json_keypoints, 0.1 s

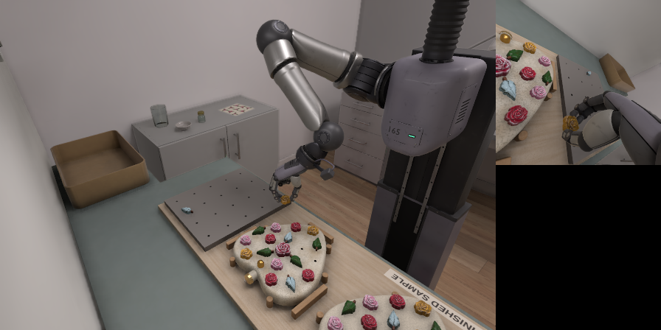R 375 -147 98, 0 0 -100, 69 -72 -1, 19, tips 13 23 104, 20 56 105, 5 54 105, -9 36 47. Base. Camera 808 309 569, -49 -71 -51, -81 59 -5
{"arm": {"points": [375.8, -147.6, 217.6, 361.7, -132.9, 97.7, 389.1, -161.3, 97.5], "thumb": [12.6, 23.3, 104.2], "index": [19.9, 56.4, 105.2], "middle": [5.1, 54.3, 104.7], "ring": [-8.5, 35.7, 47.3]}, "base": [0.0, 0.0, 0.000]}

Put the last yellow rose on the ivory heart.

{"arm": {"points": [382.8, -133.3, 218.0, 372.6, -126.2, 98.0, 392.9, -139.8, 98.0], "thumb": [13.5, 31.8, 102.1], "index": [19.1, 50.6, 103.7], "middle": [5.1, 50.4, 103.4], "ring": [-8.5, 35.3, 47.6]}, "base": [0.2, 0.0, 0.000]}
